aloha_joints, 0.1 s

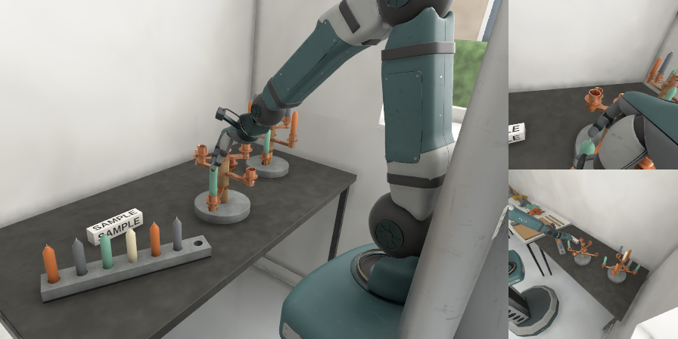R joints -1 6 129 0 41, 562 40 985, 24 40 -88, 85 -52 0, 17, tips 15 24 124, 15 69 125, 7 43 67. Torso joints 570. Base. Camera -144 509 1342, 69 -60 -40, -63 -77 7
[-0.012, 0.100, 2.258, -0.004, 0.724, 0.18, 0.015, 0.024, 0.124, 0.015, 0.069, 0.125, 0.007, 0.043, 0.067, 0.570, 0.000, 0.000, 0.000]

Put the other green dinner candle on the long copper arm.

[-0.063, 0.049, 2.214, 0.092, 0.722, 0.19, 0.015, 0.023, 0.124, 0.015, 0.070, 0.125, 0.006, 0.044, 0.073, 0.570, 0.000, 0.000, -0.001]
